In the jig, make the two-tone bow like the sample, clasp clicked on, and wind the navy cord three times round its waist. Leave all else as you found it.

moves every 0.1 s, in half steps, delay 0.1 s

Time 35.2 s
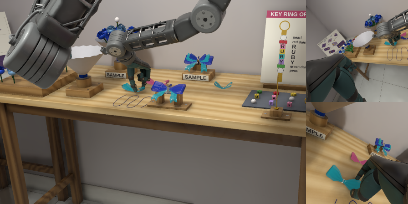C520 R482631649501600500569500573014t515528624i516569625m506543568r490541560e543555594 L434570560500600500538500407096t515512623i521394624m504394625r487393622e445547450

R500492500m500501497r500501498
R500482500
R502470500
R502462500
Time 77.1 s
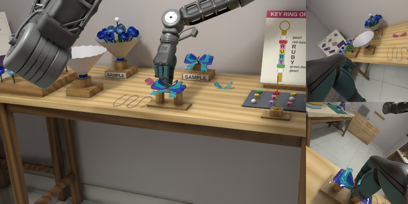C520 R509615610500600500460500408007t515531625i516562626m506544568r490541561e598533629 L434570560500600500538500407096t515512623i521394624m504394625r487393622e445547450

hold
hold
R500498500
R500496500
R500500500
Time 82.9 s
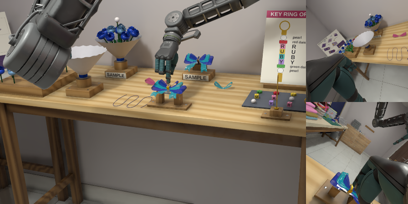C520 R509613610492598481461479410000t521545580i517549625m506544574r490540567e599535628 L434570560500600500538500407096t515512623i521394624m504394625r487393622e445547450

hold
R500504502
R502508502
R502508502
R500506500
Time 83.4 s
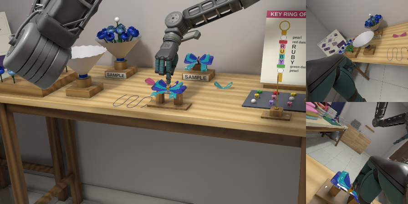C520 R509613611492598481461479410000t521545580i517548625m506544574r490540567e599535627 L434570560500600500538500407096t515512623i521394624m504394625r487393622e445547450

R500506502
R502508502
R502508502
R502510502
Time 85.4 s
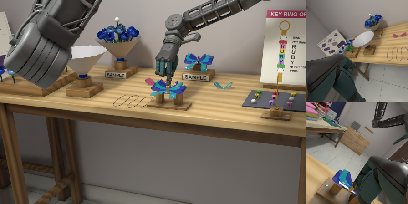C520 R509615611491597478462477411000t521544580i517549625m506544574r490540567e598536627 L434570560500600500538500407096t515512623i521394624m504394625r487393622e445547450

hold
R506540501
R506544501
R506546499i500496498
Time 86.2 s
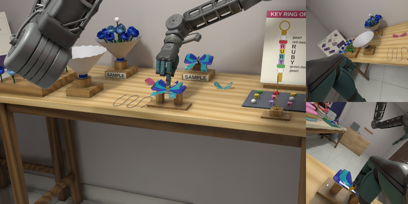C520 R510615612491597477462475411000t521544580i516552626m506544574r490540567e598536627 L434570560500600500538500407096t515512623i521394624m504394625r487393622e445547450

Ri501491497
hold
Ri499503501
Ri499502501
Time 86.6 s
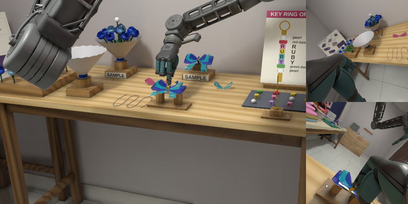C520 R510615611491597476462475411000t521544580i518544623m506544574r490540567e598537627 L434570560500600500538500407096t515512623i521394624m504394625r487393622e445547450

R500502500i499502501 L500502500
hold
R498500498504500499500
R499498496509502498500i499502501
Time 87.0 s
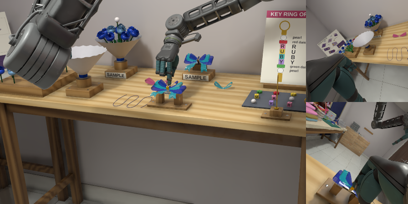C520 R510615611491597477462476411000t521544580i518545624m506544574r490540567e598536627 L434570560500600500538500407096t515512623i521394624m504394625r487393622e445547450

R499494494511502498500i499503501
R501488496511500496500
R499478496520500490500i500501500
R496470491531500486500
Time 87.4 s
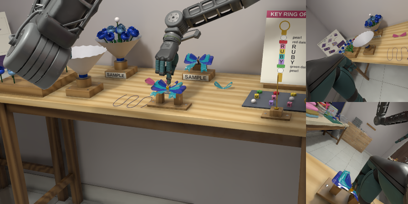C520 R510613611494599486460485409000t521544580i517548625m506544574r490540567e599535627 L434570560500600500538500407096t515512623i521394624m504394625r487393622e445547450

R495476493527500489500
Ri500499500
Ri500500501
Ri500499500
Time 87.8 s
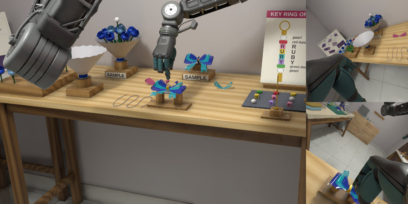C520 R509609610500600500460501408000t521544580i517548625m506544574r490540567e599531630 L434570560500600500538500407096t515512623i521394624m504394625r487393622e445547450

Ri499500500
Ri500501500
hold
R500502498
hold
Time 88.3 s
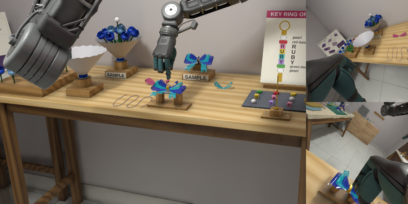C520 R509609610500600500460500408000t521544580i518546624m506544574r490540567e599531630 L434570560500600500538500407096t515512623i521394624m504394625r487393622e445547450

Ri500502501
hold
hold
Rt500500501i499502501
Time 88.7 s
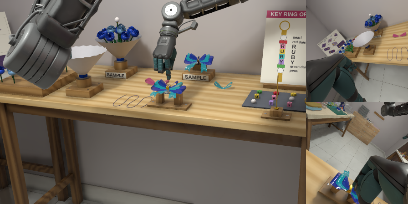C520 R509609610500600500460500408000t521544580i518547624m506544574r490540567e599531630 L434570560500600500538500407096t515512623i521394624m504394625r487393622e445547450

Rt500499513i498514503
Rt497485535i497534504
Rt495458542i498548500
Rt495447529i500544496
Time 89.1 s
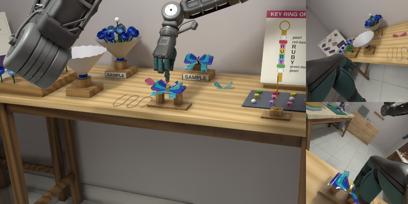C520 R509609610500600500460500408000t520543595i516562628m506544574r490540567e599531630 L434570560500600500538500407096t515512623i521394624m504394625r487393622e445547450

Rt497460510
Rt499480499
Rt500492498
hold
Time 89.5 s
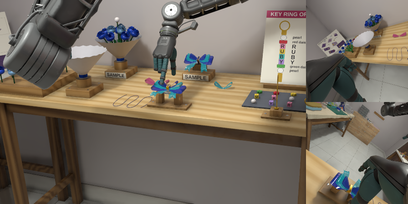C520 R509609610500600500460500408067t515492624i515605624m506544574r490540567e599531630 L434570560500600500538500407096t515512623i521394624m504394625r487393622e445547450

hold
R500504500t500517501i500489501
R500508500
R500510498t500515501i500487501
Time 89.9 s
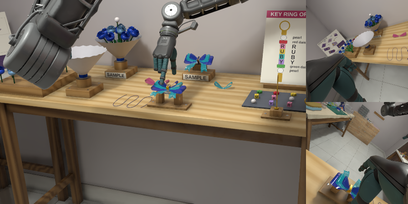C520 R509609610500600500460500408067t515491624i516603625m506544574r490540567e599531630 L434570560500600500538500407096t515512623i521394624m504394625r487393622e445547450

R498510498t500513500i500487500
R498510498t499514500i499486500
R500508500t500514500i500488500
R500508500t500511500i500488500
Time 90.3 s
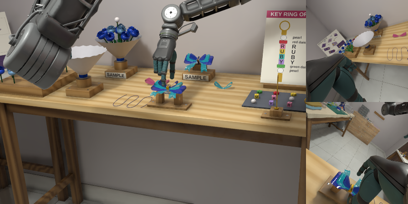C520 R509612610500600500460500408037t515512624i515584625m506544574r490540567e599533629 L434570560500600500538500407096t515512623i521394624m504394625r487393622e445547450

R500508500t500504500
R500508498i500496500m500500499r500500499
R500508500t500501500i500496500m500500501
R500508500t500499500i500499500m500500501
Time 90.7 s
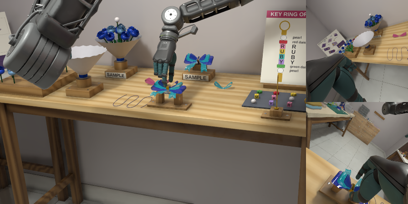C520 R509613609500600500460500408022t515521624i515573625m506544574r490540566e598533629 L434570560500600500538500407096t515512623i521394624m504394625r487393622e445547450

R500508500t500505499i500495499m500500499r500500499
R500506500t500503500i499497500m499500500r500500501
R500506500t500504500i500497500m500500499r501500500
R500506500t501507499i501493499m500500498r500500498
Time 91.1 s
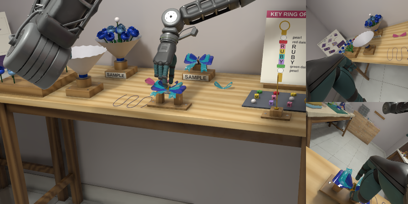C520 R509615610500600500460500408019t515523624i515570625m506543574r490540565e598534628 L434570560500600500538500407096t515512623i521394624m504394625r487393622e445547450

R500506500t500502500i500498500m500500501r500500499
R500506500t500498500i500501500r500500501
R500506500i499504501
Rr500500501
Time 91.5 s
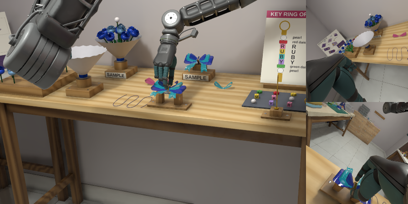C520 R509616610500600500460500408013t515527624i516567625m506543574r490540565e598534628 L434570560500600500538500407096t515512623i521394624m504394625r487393622e445547450

hold
hold
Rt500505500i500494500
hold
Ri500494500
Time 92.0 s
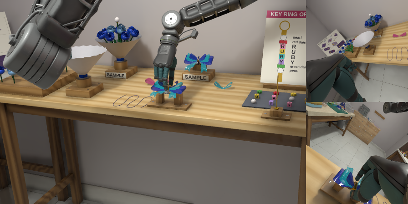C520 R509617610500600500460500408014t515526624i515567626m506543575r490540566e598535628 L434570560500600500538500407096t515512623i521394624m504394625r487393622e445547450

Rt500504500i500494500
Rt500503500i501494500
Rt500503500i501493499
Rt500502499i500496498m500500499
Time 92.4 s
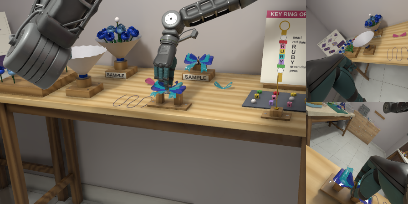C520 R509617610500600500460500408008t515530624i516562626m506543575r490540566e598535628 L434570560500600500538500407096t515512623i521394624m504394625r487393622e445547450

Rt500504499i500496498m500500497r500500497
hold
Rm500500497r500500497
Rm500500497r500501498
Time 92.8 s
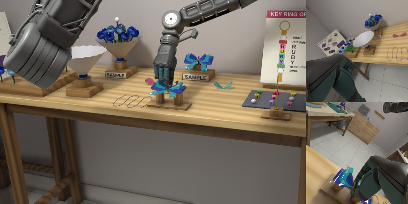C520 R509617610500600500460500408008t515529624i516560625m506544572r490540563e598535628 L434570560500600500538500407096t515512623i521394624m504394625r487393622e445547450

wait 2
R500498500
R500496500
R500494500m500500498r500500499
R500494502
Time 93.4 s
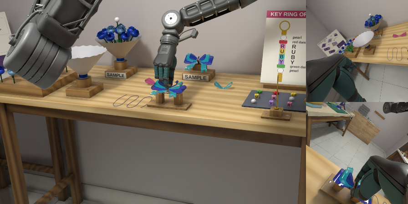C520 R509616610500600500460500408008t515529624i516561625m506544570r490541562e598534628 L434570560500600500538500407096t515512623i521394624m504394625r487393622e445547450

hold
hold
hold
R500498500
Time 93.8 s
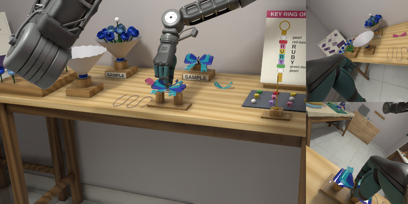C520 R509616610500600500460500408008t515529624i515561625m506544568r490541561e598534628 L434570560500600500538500407096t515512623i521394624m504394625r487393622e445547450

R500496500
R500498500
R500504500
R500506500
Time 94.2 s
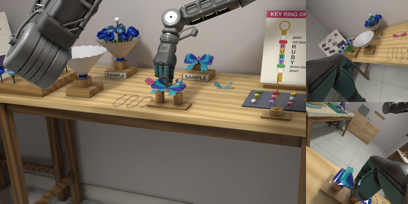C520 R509615610500600500460500408008t515529624i515561625m506544568r490541561e598534628 L434570560500600500538500407096t515512623i521394624m504394625r487393622e445547450

R500506500
R500504500
hold
hold
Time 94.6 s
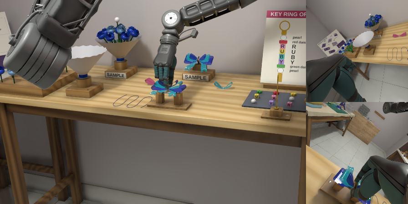C520 R509616610500600500460500408008t515529624i515561625m506544568r490541561e598534628 L434570560500600500538500407096t515512623i521394624m504394625r487393622e445547450

Rt501504499i500498500
Rt500501500i500499500
Rt500499500i500501500
Rt500496500i500503499
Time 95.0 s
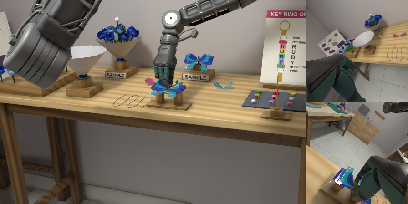C520 R509616610500600500460500408009t515529624i515561626m506544568r490541561e598534628 L434570560500600500538500407096t515512623i521394624m504394625r487393622e445547450

Rt500495500i500505500
Rt500493500i500508500m500500502r500499502
Rt500497500m500499503r500499504
Rm500499504
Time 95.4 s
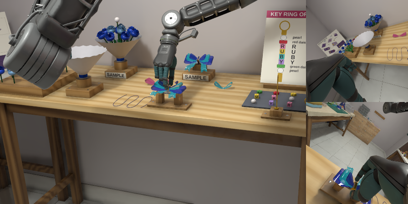C520 R509616610500600500460500408018t515523624i516568625m506544569r490541562e598534628 L434570560500600500538500407096t515512623i521394624m504394625r487393622e445547450

Rm500499503r500500503
Rm500500502
Rm500501502
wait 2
R500488500m500500501
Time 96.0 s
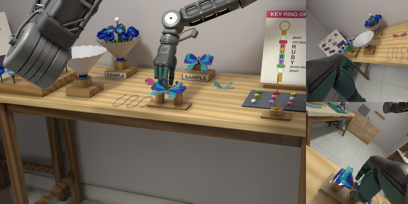C520 R509616610500600500460500408019t515523624i516570625m506543573r490540566e598534628 L434570560500600500538500407096t515512623i521394624m504394625r487393622e445547450

R500474500495500503500m500500501
R501466506480500510500
R500468510464500515500
R500480508471500511500
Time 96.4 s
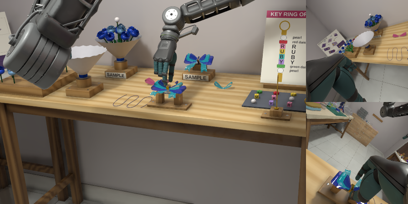C520 R509612610497600494460493409019t515523624i516570625m506543574r490540566e599533629 L434570560500600500538500407096t515512623i521394624m504394625r487393622e445547450

hold
hold
R500500500500500500500
Ri499501500
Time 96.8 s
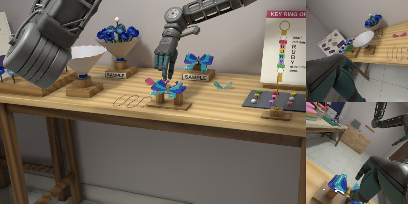C520 R509609610492598481461480410019t515523624i516570625m506543574r490540566e600534628 L434570560500600500538500407096t515512623i521394624m504394625r487393622e445547450

Rt515506500i499511500m500500502r500500502
Rt539524493i501532497m498512532r500499516
Rt550544478i504557484m496555551r497525547
Rt537559462i510555477m498599530r493576547
Rt504561455i509536479m500598495r493598518
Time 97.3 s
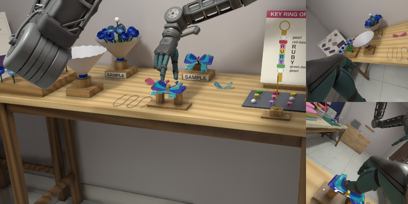C520 R509609610492598481461480410021t552543619i516602623m504555608r490540586e600534628 L434570560500600500538500407096t515512623i521394624m504394625r487393622e445547450

Rt492539468i507515489r496577488
Rt488518487i503507494m501511492
Rt494501501i498493507m500494505r500510491
Rt496488510i492463523m499453521r500481512
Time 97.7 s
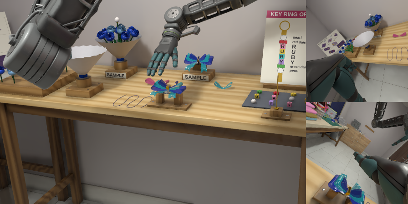C520 R509609610492598481461480410029t561601575i526640602m504650605r483638604e600534628 L434570560500600500538500407096t515512623i521394624m504394625r487393622e445547450

Rt489473513i491430526m500412500r503434515
Rt478460509i495421514m502410468r506405484
Rt467455496i499447502m503442452r507425450
Rm502481467
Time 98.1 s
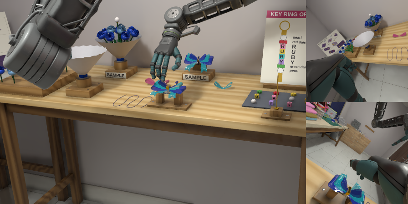C520 R509609610492598481461480410000t547578588i516577629m504562611r486575616e600534628 L434570560500600500538500407096t515512623i521394624m504394625r487393622e445547450

Rt486482495i500495499
Rt495496498i500499500m500499494
R500504500t498497499i500495499r500500498
R500516500
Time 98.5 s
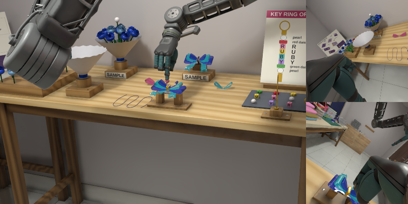C520 R509609610492598481461480410000t523546582i517553626m506543578r490540567e600534628 L434570560500600500538500407096t515512623i521394624m504394625r487393622e445547450

R500526500e492506498
R500520498t499499499
hold
hold
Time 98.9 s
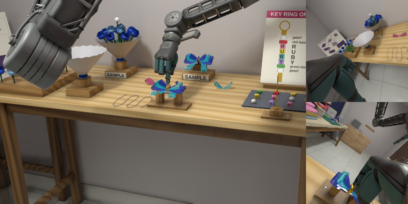C520 R509613610492598481461480410000t522544581i517548625m506543575r490540566e599535628 L434570560500600500538500407096t515512623i521394624m504394625r487393622e445547450

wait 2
R502504502
R501508504
R502508502
R500508502
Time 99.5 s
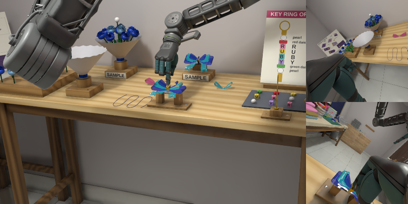C520 R509614611492598481461480410000t521544580i517548625m506543575r490540566e598535627 L434570560500600500538500407096t515512623i521394624m504394625r487393622e445547450

R502508502
R501510504
R501512504
R503516505i500498499
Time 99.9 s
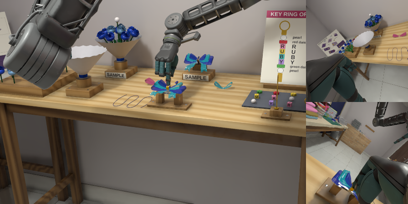C520 R509614611492598481461479410000t521544580i517549625m506543575r490540566e598535627 L434570560500600500538500407096t515512623i521394624m504394625r487393622e445547450

R501516504502500500500
Ri500499500
Ri500500501
Ri500499500
